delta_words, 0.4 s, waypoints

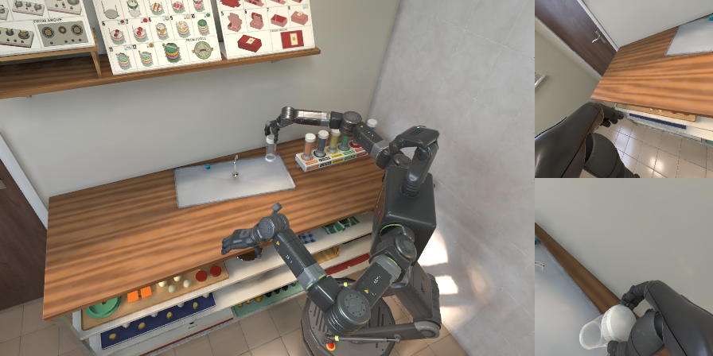R 69 1046 1467, 0 100 0, -53 0 85, 50, tips 15 13 124, 24 78 125, 6 79 125, -10 40 60, -21 40 55. L -42 955 664, 0 100 0, 95 0 -31, 96, tips 15 12 123, 21 -106 124, 4 -106 125, -13 -107 122, -28 -104 102. Base. Camera 2064, 3 68 74, 100 -4 0

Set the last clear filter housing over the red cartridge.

R right 46 up 108 away 11 ccw 4 close 15t503530493i498485497m500485496r500501497l500500498 L right 1 tipaway 0 B500500500
